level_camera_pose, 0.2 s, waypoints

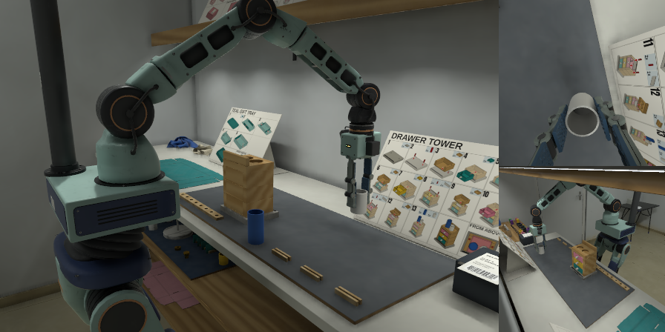R 298 356 1047, 1 100 0, 83 -1 55, 43. Base. Camera 466, 0 24 97, 100 1 0
R575589512501600500583499555043 B500500500

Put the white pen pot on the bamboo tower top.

R572576513501600499583500555033
